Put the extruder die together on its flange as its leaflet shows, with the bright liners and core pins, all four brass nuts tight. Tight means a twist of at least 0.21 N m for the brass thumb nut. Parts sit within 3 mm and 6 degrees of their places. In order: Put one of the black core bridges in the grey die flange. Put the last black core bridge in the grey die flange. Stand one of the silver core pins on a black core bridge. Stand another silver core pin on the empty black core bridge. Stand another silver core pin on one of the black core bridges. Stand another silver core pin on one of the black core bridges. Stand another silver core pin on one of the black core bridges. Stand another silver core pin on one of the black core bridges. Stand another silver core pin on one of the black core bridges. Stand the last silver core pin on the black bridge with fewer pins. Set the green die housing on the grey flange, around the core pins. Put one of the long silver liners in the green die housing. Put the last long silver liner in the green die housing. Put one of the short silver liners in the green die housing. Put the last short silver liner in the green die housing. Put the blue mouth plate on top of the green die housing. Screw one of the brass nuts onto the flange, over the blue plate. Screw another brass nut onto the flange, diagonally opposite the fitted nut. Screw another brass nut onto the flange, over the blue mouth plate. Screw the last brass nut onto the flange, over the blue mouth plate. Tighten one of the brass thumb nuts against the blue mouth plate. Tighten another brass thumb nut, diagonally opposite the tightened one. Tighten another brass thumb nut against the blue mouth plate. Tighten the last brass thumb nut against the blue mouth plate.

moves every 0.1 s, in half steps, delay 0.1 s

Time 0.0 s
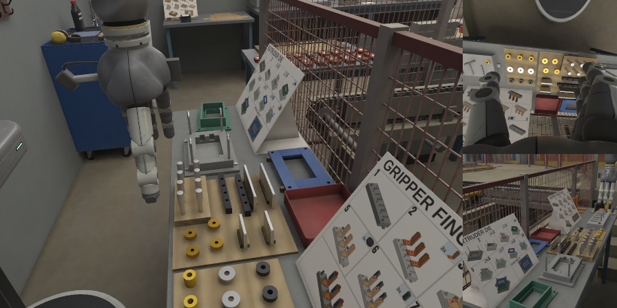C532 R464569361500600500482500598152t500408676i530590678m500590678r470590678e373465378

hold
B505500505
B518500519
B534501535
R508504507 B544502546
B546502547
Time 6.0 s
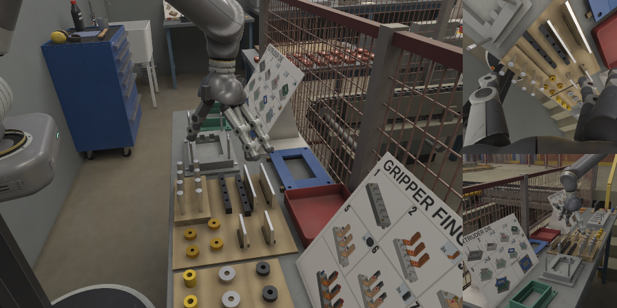C532 R489601422489598486575499434152t500407676i530625657m500590678r470625657e418476413

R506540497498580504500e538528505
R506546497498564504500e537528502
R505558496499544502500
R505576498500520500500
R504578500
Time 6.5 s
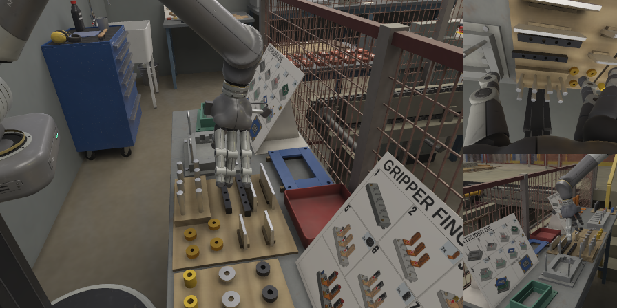C532 R490614422478598495518499402152t500407676i530625657m500590678r470625657e429484416

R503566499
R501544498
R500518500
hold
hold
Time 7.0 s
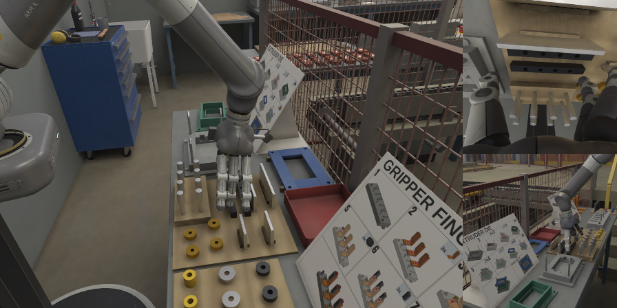C532 R491629422478597495516499401152t500407676i530625657m500590678r470625657e436492418

hold
R500500500
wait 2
R500472500
R503444499500498500500
R506434497500484500500
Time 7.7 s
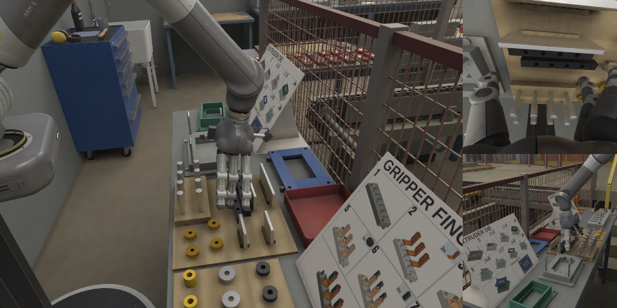C532 R491627422479598495516499401152t500407676i530625657m500590678r470625657e435490417

R510442499499466502500
R511460501499442502500
R507474499499420502500
R505480498500412500500
R505482498500410500500
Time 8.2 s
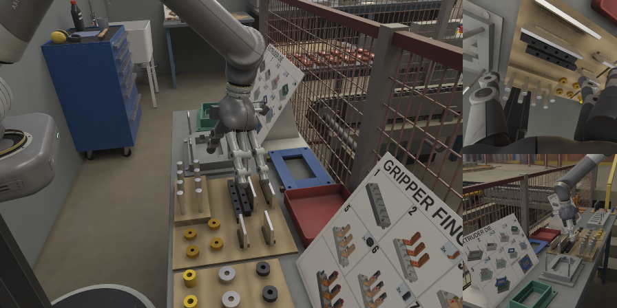C532 R493613421482598487556499417152t500407676i530625657m500590678r470625657e429484416

R505484498500410500500
R507484499500410500500
R508486498498412499500e478480478
R507486495498412499500
R509488496500412500500
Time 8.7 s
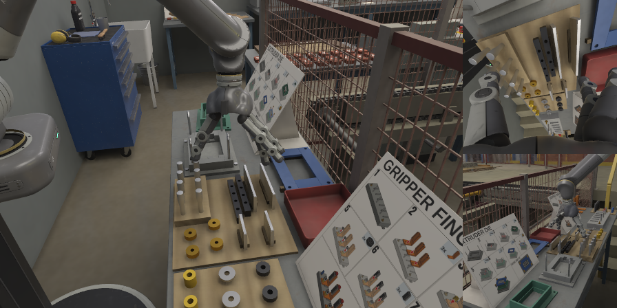C532 R495609420499598478599499489152t500407676i530625657m500590678r470625657e423479413

R508490498500410500500
R509494496500410500500
R507496495500412500500
R507500495500412500500
R507504495500412500500
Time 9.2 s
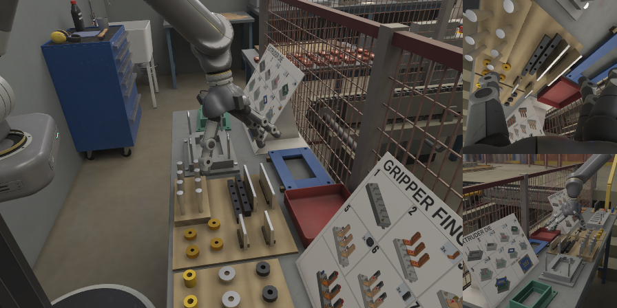C532 R498607420516598485572499569152t500407676i530625657m500590678r470625657e417474405

R506508494500412500500
R506514494502416501500
R507526495502428501500
R512540495501442498500
R511562497501466498500
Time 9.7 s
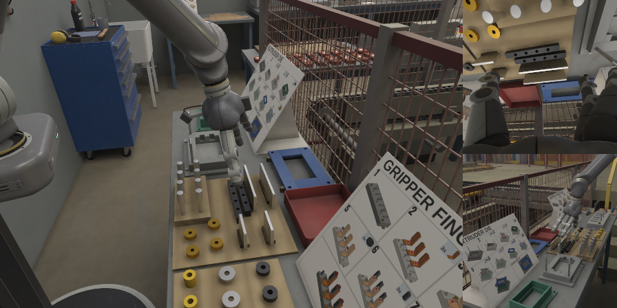C532 R500610419521598501500499600152t500407676i530625657m500590678r470625657e418475392

R505578498
R504572500
R502556501
R498530499
hold
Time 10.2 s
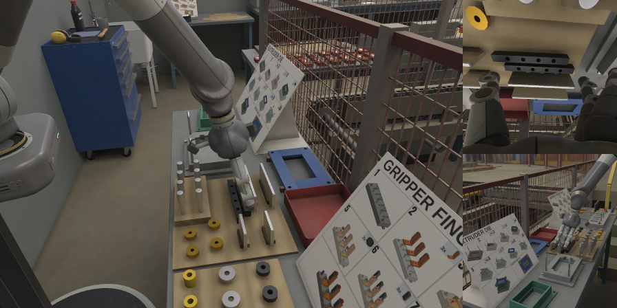C532 R502628418521598504485499599152t500407676i530625657m500590678r470625657e430483391

R498500499500500500500
R500500500
hold
hold
hold
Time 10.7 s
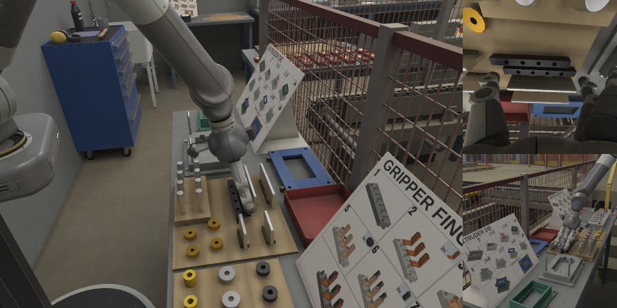C532 R502629418522598504485499599152t500407676i530625657m500590678r470625657e430484391

R500514500
R502528501
R502530501
R500522500
hold
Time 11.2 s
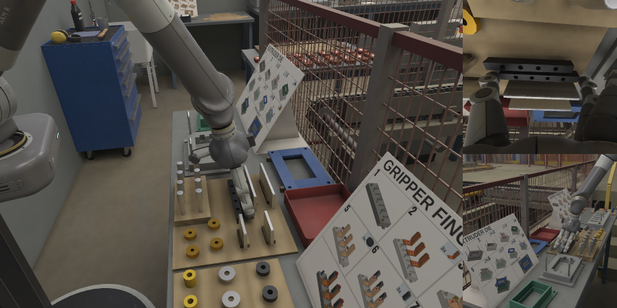C532 R502634418521598504485499599152t500407676i530625657m500590678r470625657e433486392

hold
R500500500
hold
Rt500504501m500494502
Rt500513505i500495505m500480506r500495505
Rt500521507i500493506m500466508r500493506
Rt500524508i500493506m500461508r500493506
Rt500524507i500492506m500461507r500492506
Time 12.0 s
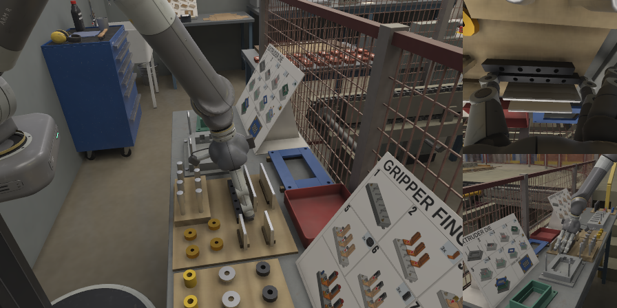C532 R502635418522598504485499599152t500409677i530620661m500588679r470620661e434487393

Ri500492506r500492506
Ri500492506r500492506
Ri500492505r500492505
Ri500492505r500492505
R500498500i500493504r500493504
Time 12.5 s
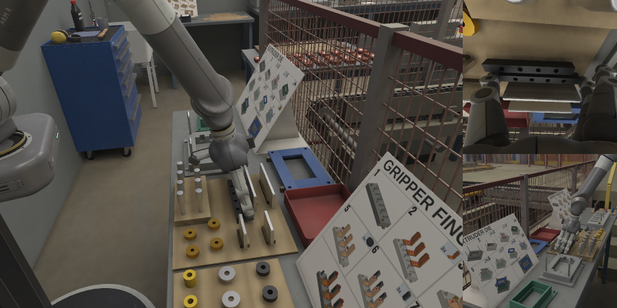C532 R502635418522598504485499599152t500409677i530608670m500588679r470608670e434487393

R500478500i500493504r500493504
R500454500
R499432502i500496502r500495502
R496422507
R491422520i500497501m500463507r500497501
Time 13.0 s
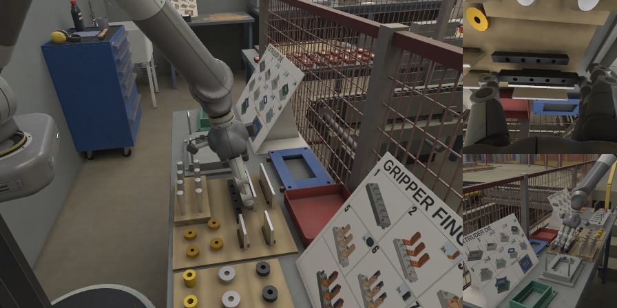C532 R502624419522598504485499599152t500409676i530600674m500587679r470598675e429483391

R487430532i500497501r500497501
R485448535
R488466530i500497501r500498501
R493482517
hold
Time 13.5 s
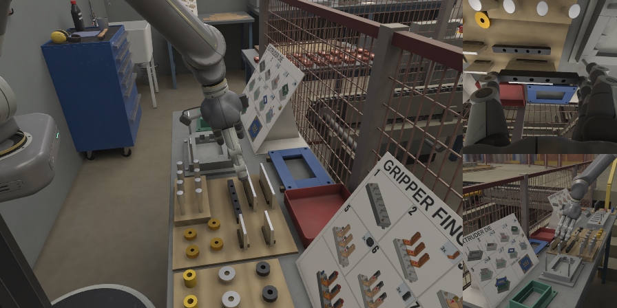C532 R498610426522597504485499599152t500409676i530595676m500587679r470595676e418475392

hold
hold
Ri500512494r500513493
hold
Ri500512493r500512493
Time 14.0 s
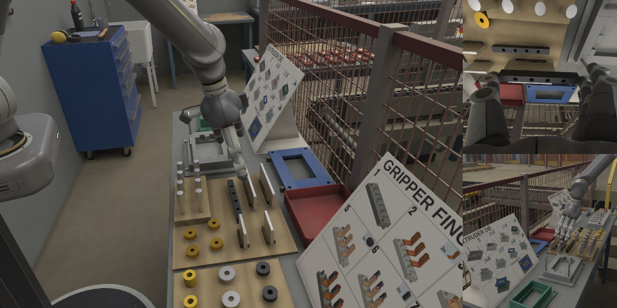C532 R498610426522598504485499599152t500409677i530600674m500587679r470601673e418475393

Ri500512492r500512492
Ri500512492r500512492
Ri500512492r500511492
Ri500509493r500509493
Ri500509493r500508494
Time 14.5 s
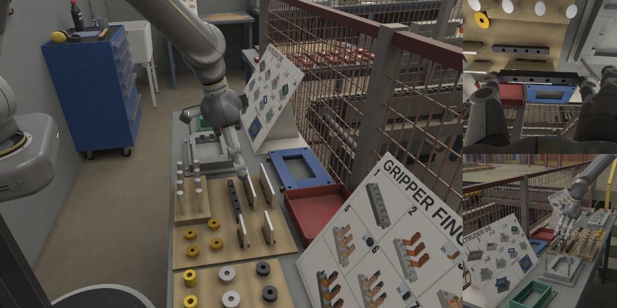C532 R498610426522598504485499599152t500409676i530619662m500587679r470619662e418475393

hold
hold
R497474505
R493452517
R483448539501500498500
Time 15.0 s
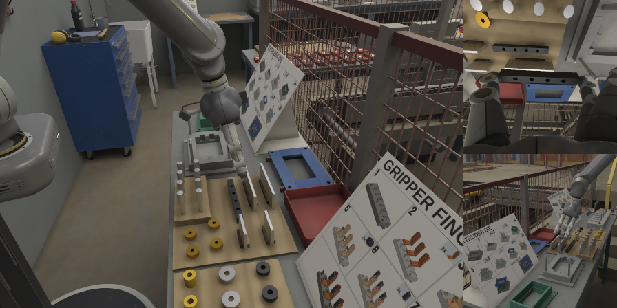C532 R498607427522598504485499599152t500409677i530626656m500587679r470625656e417474393

R474462563502500496500
R469484581502500492500
R464502590502500488500
R460514592502500488500
R460520592503500490500
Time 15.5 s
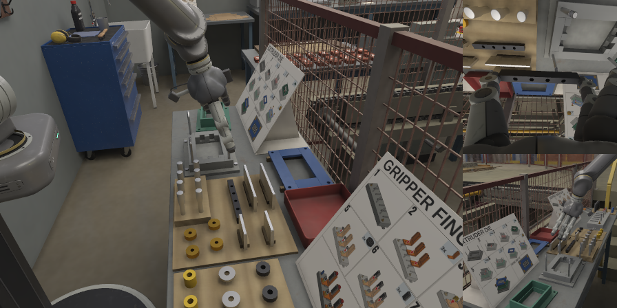C532 R490602447528596506485498599152t500409677i530626656m500587679r470625656e409470401

R463524592503500490500
R464526590503500490500e502508554
R465530584503500490500e505512557
R468538574503500490500e506516560
R478552552
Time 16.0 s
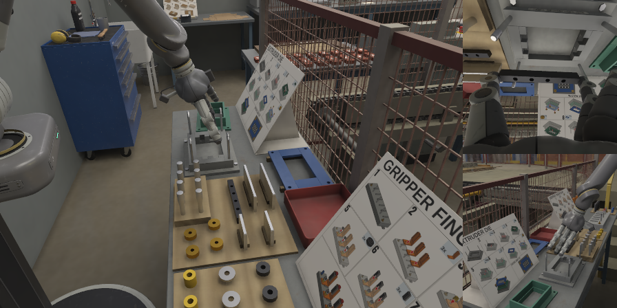C532 R481610471537593508486497599152t500409677i530626656m500587679r470625656e410472416

R486564529502500496500
R494562511
R497548501
R499526497
hold
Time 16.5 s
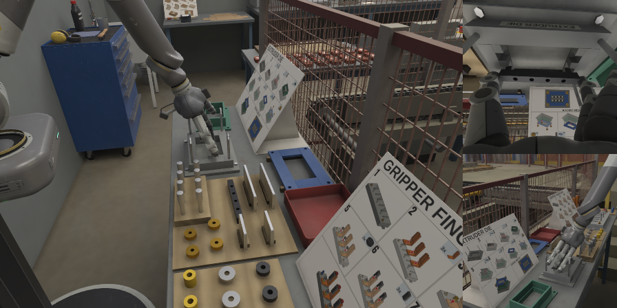C532 R479625477539592508486497599152t500409677i530626656m500587679r470625656e414479431

hold
hold
hold
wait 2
R503500499
R504502500500498500500
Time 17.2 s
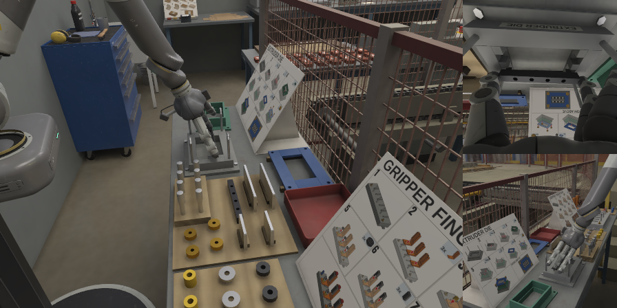C532 R479625477539592509486497599152t500409677i530626656m500587679r470625656e414479432

R502504501
R500502500
R499500497
hold
R501500498498500499500
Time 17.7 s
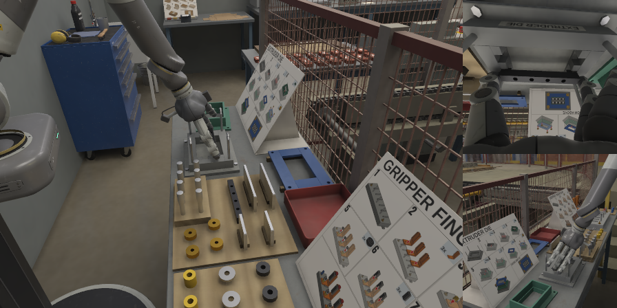C532 R479626477539592509485497599152t500409677i530626656m500587679r470625656e415480433

R500502500496500498500
R496502500
R496500500499500502500
R500498500498500508500
R504500500498500517500
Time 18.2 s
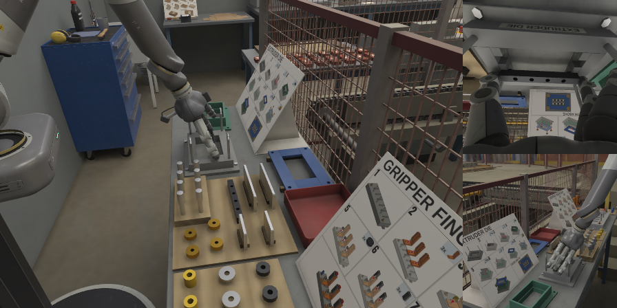C532 R479627477539592507485499599152t500409677i530626656m500587679r470625656e415480433

R507502499496500523500
R509500500497500526500
R506498501499500518500
hold
hold
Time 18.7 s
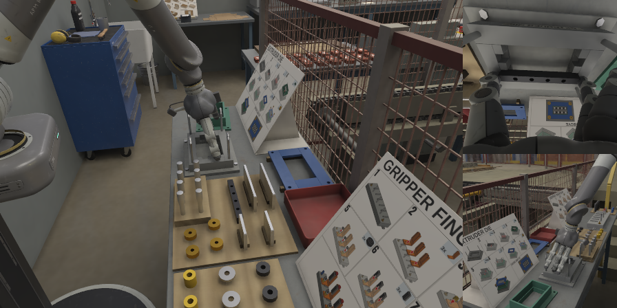C532 R480628477522597505486499599152t500409677i530626656m500587679r470625656e427485422

R500500500t500520506m500468507r500501499
Rt500508503m500487504
Rt500499500m500501500r500499500
Rr500499501
Rt500499500
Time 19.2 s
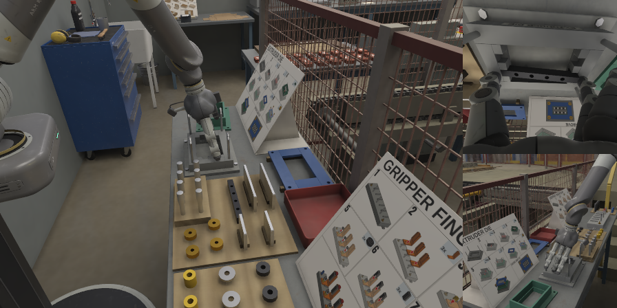C532 R480628478522597505486499599152t500409677i530626656m500587679r470625656e428485422

hold
hold
hold
Rt500501500
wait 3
R500474500
R499446497
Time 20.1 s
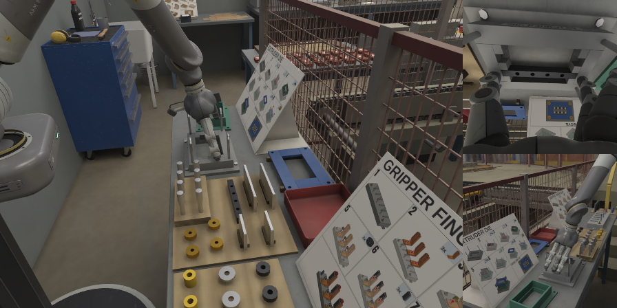C532 R480628477522597505486498599152t500409676i530626656m500588679r470625657e428485422

R500428488t500499500m500501500
R504428477499500502500i500499501m500502499
R511448447501500507500t500499499
R517472416502498513500
R520488397504498514500
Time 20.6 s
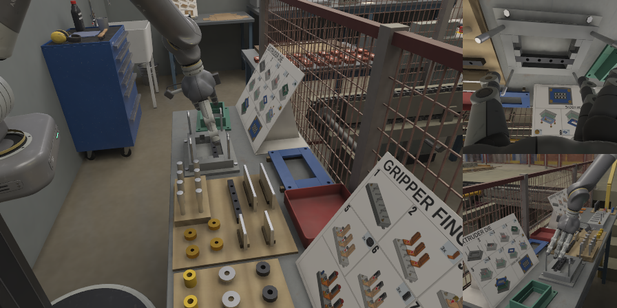C532 R481612471521598505485498599152t500408676i530626656m500590678r470625657e420477412

R521496393506500515500t500499500
R518500393504500514500
R521500393504500514500
R521500393504500514500
R520502394502500513500e508514431
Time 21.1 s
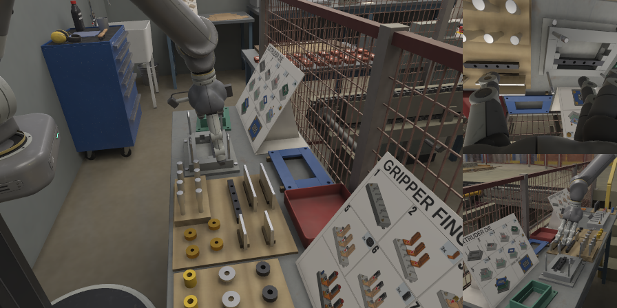C532 R486610443509599509484492598152t500407676i530625657m500590678r470625657e420476392

R518512400502498513500e515520435
R517526411502498513500
R511552442
R503572474
R501568494
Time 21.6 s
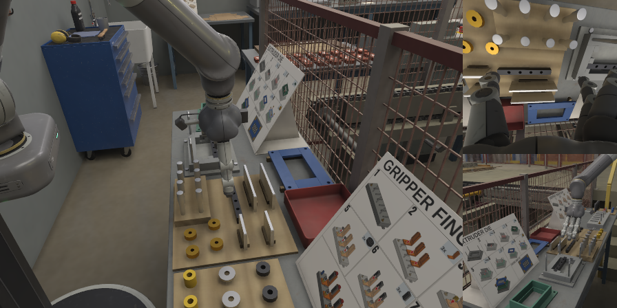C532 R490616419498599512484487598152t500407676i530625657m500590678r470625657e425482377

R500550500
R500526500
R499508502
hold
hold
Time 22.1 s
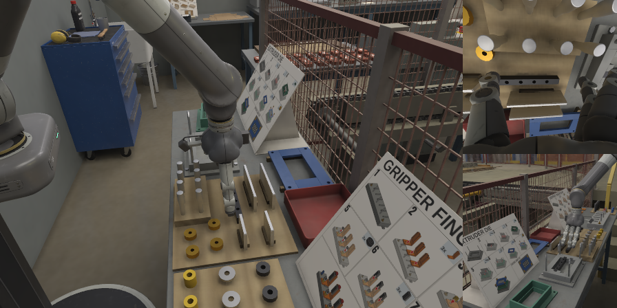C532 R490627418498599512484488598152t500407676i530625657m500590678r470625657e431488376

hold
R499516502502500501500
R499530502
R506528501
R514516503
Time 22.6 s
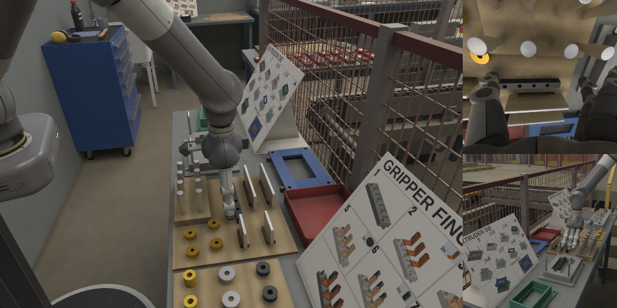C532 R490632418498599512484487598152t500407676i530625657m500590678r470625657e433489376

R520506504
R525500505
R528500504
R526500503
R517500502
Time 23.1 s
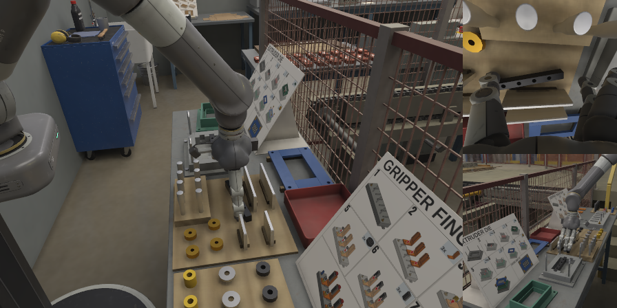C532 R496633419498599513485487598152t500407676i530625657m500590678r470625657e437493377

hold
hold
hold
R500478500
R500458500
R501458494496496503500
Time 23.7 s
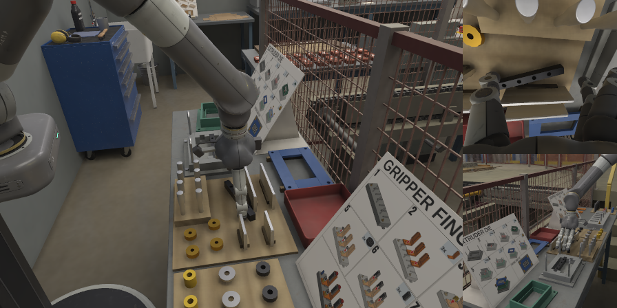C532 R498631419498599513484487598152t500407676i530625657m500590678r470625657e437493377

R506472489493490508500
R511488488489484512500
R510500485487478516500
R508506486485476515500
R509510487484480512500
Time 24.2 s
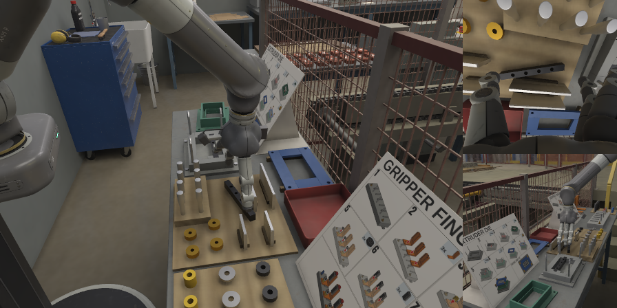C532 R499625416489599505474493596152t500407676i530625657m500590678r470625657e438493379

R508518490488486509500
R505522491493492505500
R501516494
hold
hold
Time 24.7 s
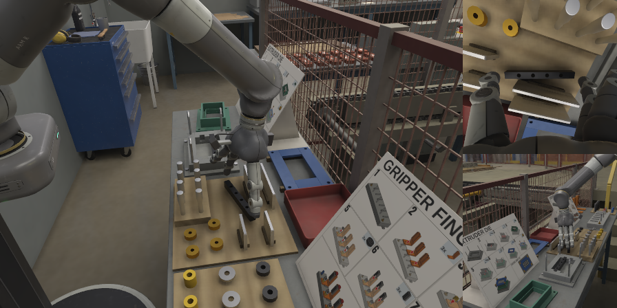C532 R501629413482598494463498593152t500407676i530625657m500590678r470625657e444499383

hold
hold
R498510499500494500500
R496522500500490500500
R497528501
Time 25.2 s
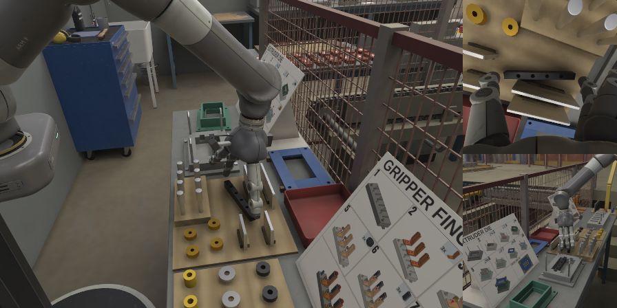C532 R500630413482598494460499592152t500407676i530625657m500590678r470625657e444499383

R500526500
R500514500
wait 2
Rt500504501m500494502
Rt500513505i500497503m500480506r500497503
Rt500521507i500493506m500466508r500493506
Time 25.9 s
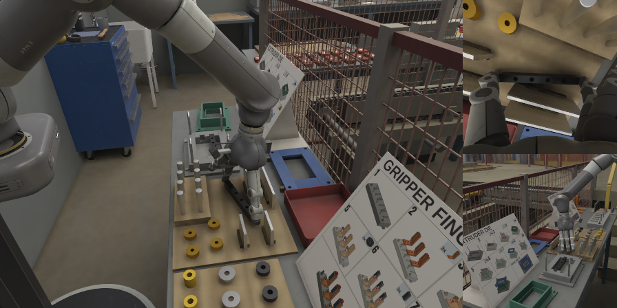C532 R500635413483598494459499591152t500408676i530625657m500589678r470625657e446502384

Rt500524508i500491508m500461508r500492507
R500502500t500524507i500492506m500462507r500492506
Ri500492506r500492506
Ri500492506r500492506
Ri500492505r500492505
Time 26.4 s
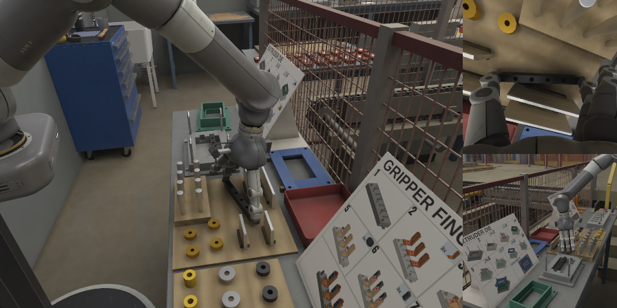C532 R500635413483598494459499591152t500409677i530613667m500588679r470613666e446502384

Ri500493504r500493505
R498498499
R500478500i500494503r500496502
R500454500i500493503r500501499
R498432504i500494503r500502499
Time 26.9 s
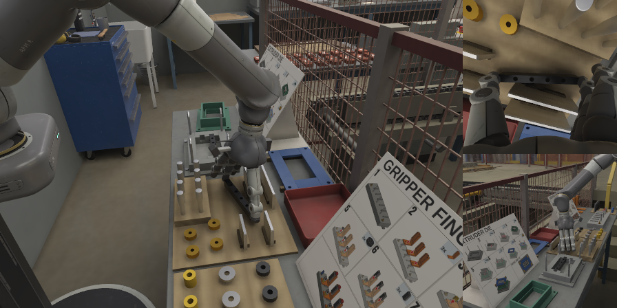C532 R500632413483598494459499591152t500409676i530603673m500587679r470604673e445501384

R496422507i500494503r500498501
R494422519i500495502r500497502
R489430533r500499500
R487448536r500499500e481478510
R488466530
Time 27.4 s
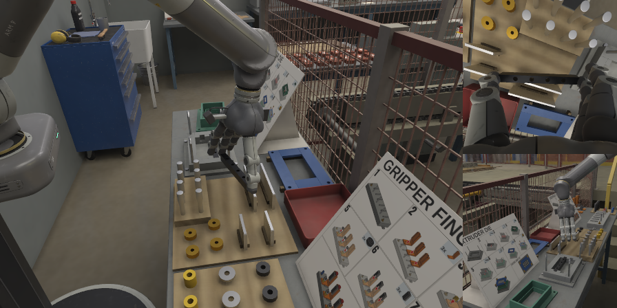C532 R498613419483598494459499591152t500409676i530594676m500587679r470604672e437490386

R494484515r500496502
Rr500495502
hold
Rr500496502
Ri500507497r500509495
Ri500513494r500512493
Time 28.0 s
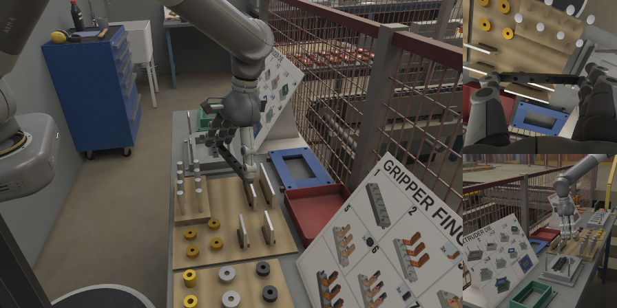C532 R497610421483598494459499591152t500410677i530594676m500587679r470598675e435489387

Ri500512493r500512493
Ri500512493r500512492
Ri500512492r500512492
Ri500512492r500511491
Ri500511491r500510492
